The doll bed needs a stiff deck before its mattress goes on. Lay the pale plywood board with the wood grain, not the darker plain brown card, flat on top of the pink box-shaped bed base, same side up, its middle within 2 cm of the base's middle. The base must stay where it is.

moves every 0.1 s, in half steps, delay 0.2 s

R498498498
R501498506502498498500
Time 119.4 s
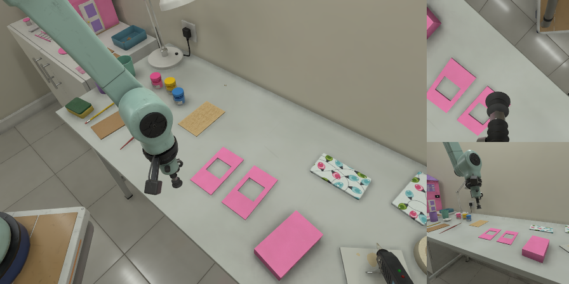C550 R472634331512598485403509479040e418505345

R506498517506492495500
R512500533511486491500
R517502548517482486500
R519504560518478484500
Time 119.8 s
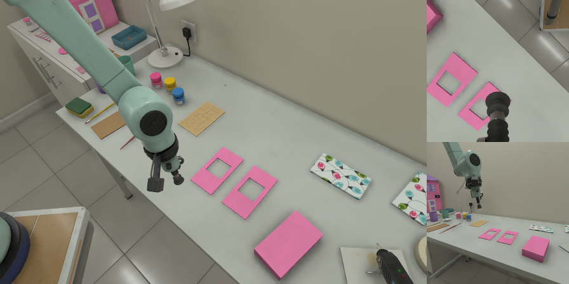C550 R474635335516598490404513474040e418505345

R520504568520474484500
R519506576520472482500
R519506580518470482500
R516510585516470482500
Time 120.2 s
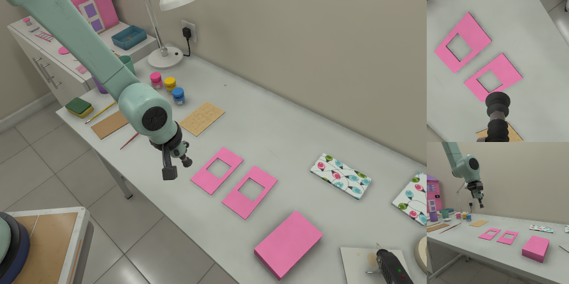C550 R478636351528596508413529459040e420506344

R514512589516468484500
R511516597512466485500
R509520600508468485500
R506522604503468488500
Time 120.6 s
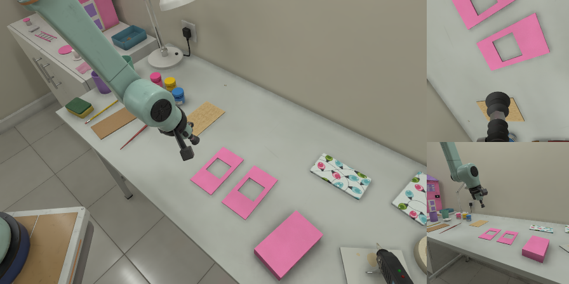C550 R481639371535590526430544444040e422511349

R502524604499466490500
R497530603497466490500
R495534601497468490500
R491538598497468490500
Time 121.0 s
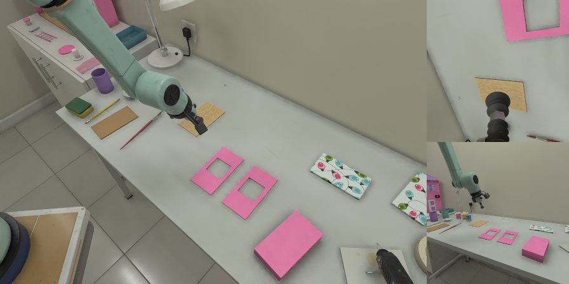C550 R482645391535587534447548430040e422518358

R489544596495468491500
R488550592491468493500
R487556586488468497500
R488560576482470500500
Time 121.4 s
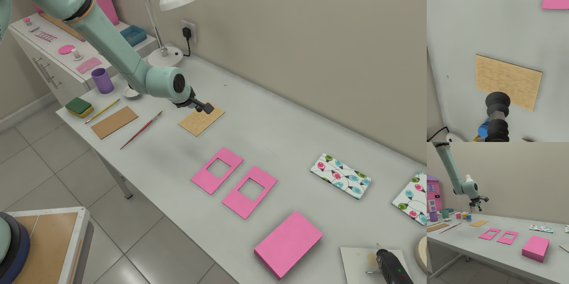C550 R480656416531587539472547416040e419534371

R491560563480474502500
R495552545482478504500
R499538526486484504500
R500520514494492503500
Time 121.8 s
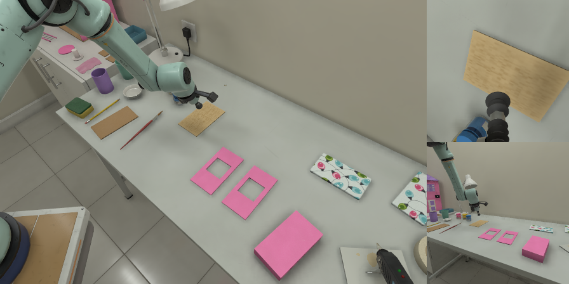C550 R478670430522592531489534407040e425548376

R496506504
R498498498500498500500
hold
hold
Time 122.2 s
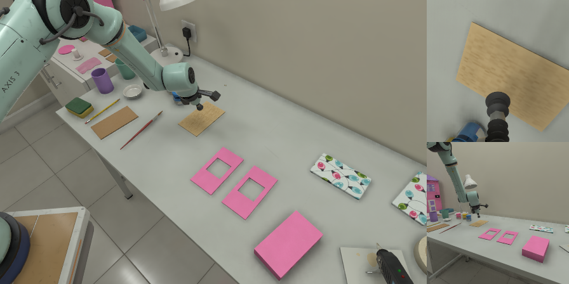C550 R477673433520594529493531405040e428551376

R498502500498502502500
R498508500492502505500e508514501
R498514500487500508500e520524498
R496520502483498512500e531534492
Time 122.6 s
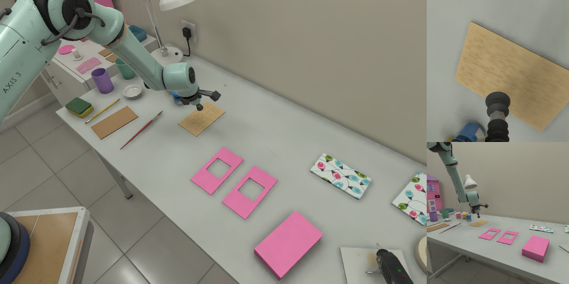C550 R478674433518595526492528404040e429552376

R500526502479500514500
R500532502476500517500
R500530500476500517500
R498526498479500514500
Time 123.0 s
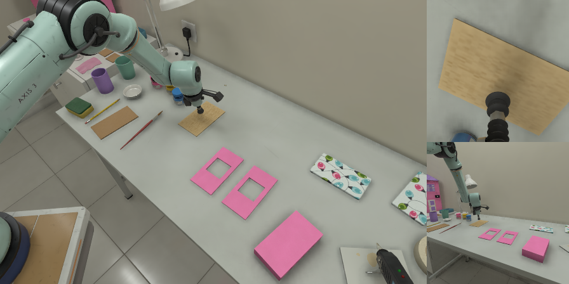C550 R477679433510599514490515402040e434558375

R498522498487500510500
R498520498494500505460
R498518498498500502500
R498514498
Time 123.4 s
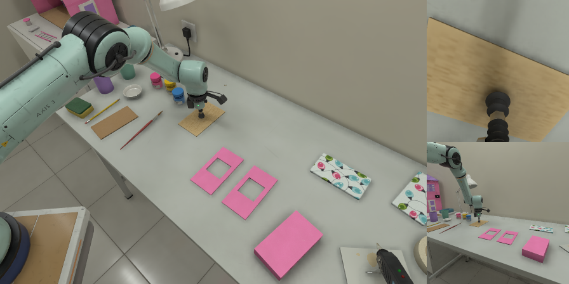C550 R478686434500600500490500401040e440572374

R500508498
R500504498
hold
hold
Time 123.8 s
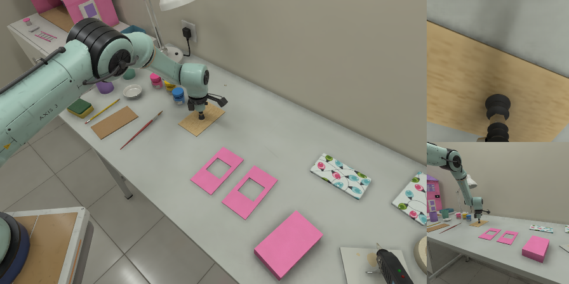C550 R477688434500600500490500401000e440574375

R500490498
R500474496
R501454494
R505440489500502500500
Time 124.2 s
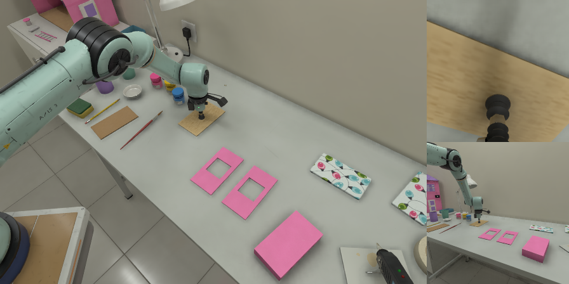C550 R478686433500600500490500401000e440574375

R510436479500504500500
R513440470500504500500
R513456468
R511474473498502500500
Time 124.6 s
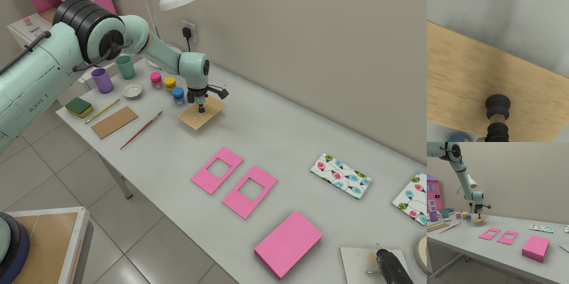C550 R480673429500600501487501401000e441560371

R506488483
R501494494
hold
hold
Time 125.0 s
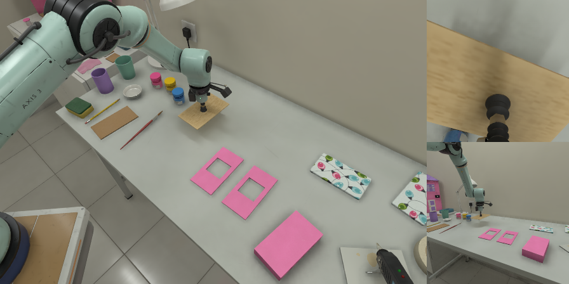C550 R481670426500600500487500401000e442556369

hold
hold
R498496498
hold
R500496498
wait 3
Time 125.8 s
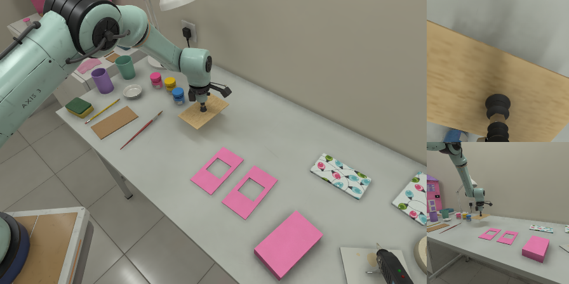C550 R481670426500600500486500401000e442556369

R506496481
R516496462
R528494443502502500500
R534494426
R540494411500504500500
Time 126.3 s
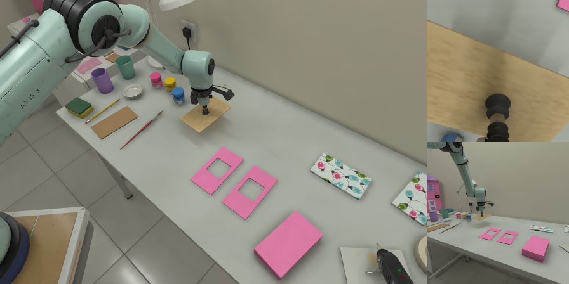C550 R485669419500600500486500401000e444553365

R542496407
R544494405500502500500
R543496403500502500500
R546496404500504500500
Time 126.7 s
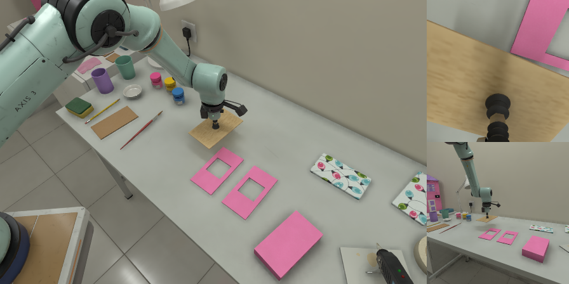C550 R495669399500600500484500401000e451547355

R544496405
R544496405498502500500
R546496404500502500500
R546496404500502500500
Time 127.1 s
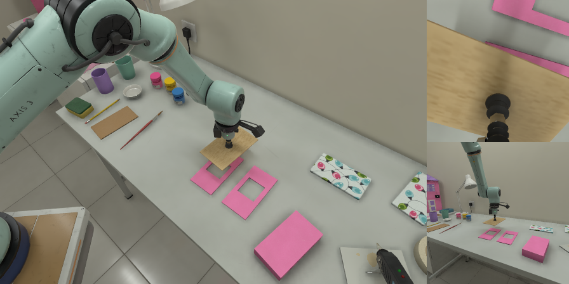C550 R505668378500600500482500402000e459543344

R544496405500504500500
R544496405
R543498403500502500500
R544498405500502500500
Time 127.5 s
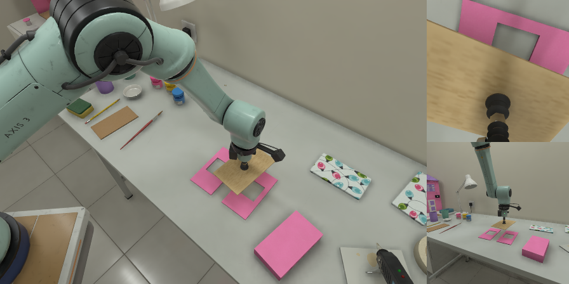C550 R515668357500600500480500402000e466542330

R544498407500504500500
R544498405
R544498405500502500500
R544500405500504500500
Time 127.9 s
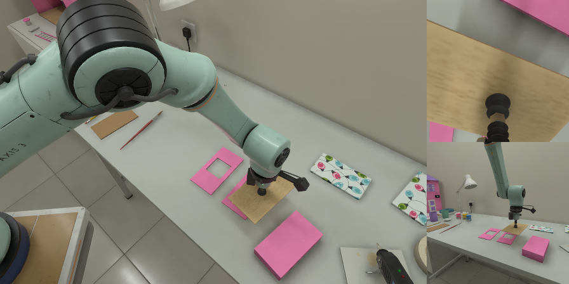C550 R526668337500600500478500403000e472543315

R544504407e518518446
R537518417500502498500e517528454
R529530432e518536462
R518534460
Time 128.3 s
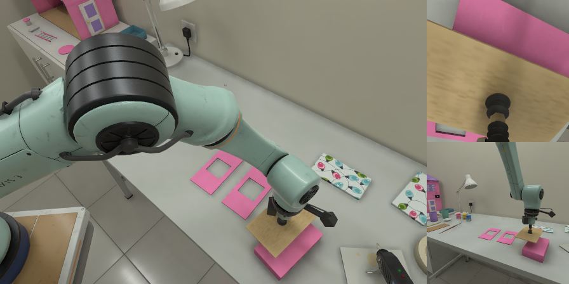C550 R535670317500600500476500403000e476548303

R506532483
R500526496
R500518500
R500508500
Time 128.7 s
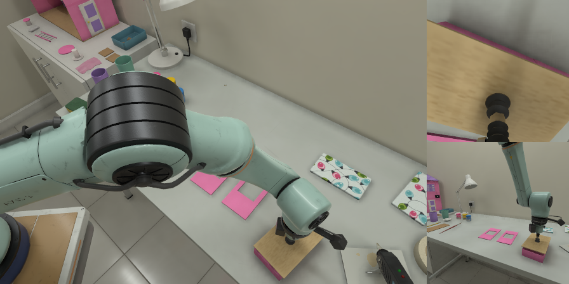C550 R538678312500600500475500403000e479554300

hold
hold
R498500498500502500530
hold
hold
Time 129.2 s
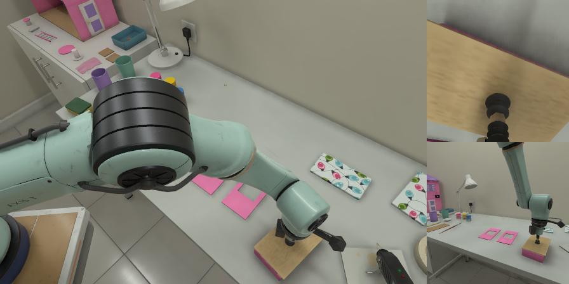C550 R538679312500600500475500403000e479555300

hold
R498496500
R498484500
R498468498502500498500
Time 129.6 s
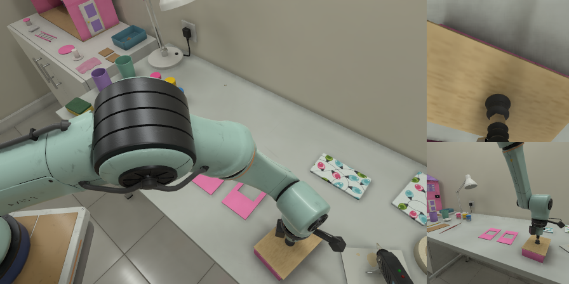C550 R538679312500600500475500403040e479555300

R494448497503500488500
R488432497503500475500
R482422498502500468500
R475418497504500463500
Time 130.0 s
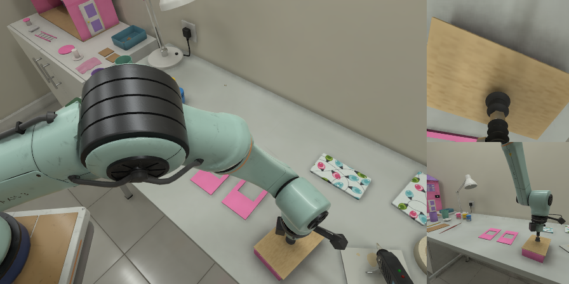C550 R537671312507600501475503403040e475544302

R470422497504500465500
R467430494505500469500
R471446493503500473500
R477464494502500482500
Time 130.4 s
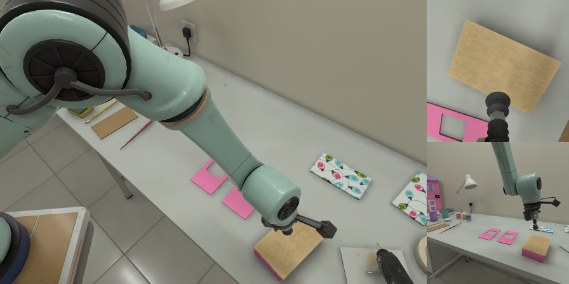C550 R532654311532595504477512404040e462526314

R488482497501500492500
hold
hold
hold
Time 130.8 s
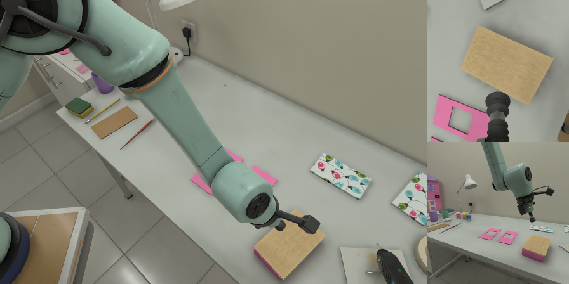C550 R528648310542590506478517404040e458523320

hold
hold
hold
hold
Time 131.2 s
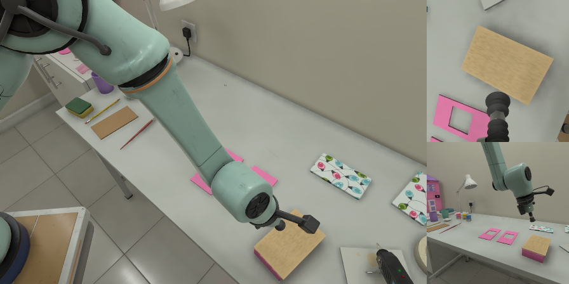C550 R528648310542590506478517404040e458523320

hold
hold
hold
hold
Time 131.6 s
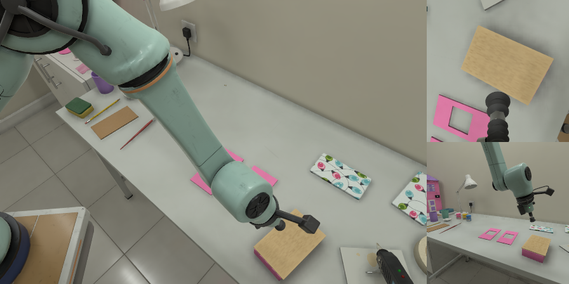C550 R528648310542590506478516404040e458523320

done
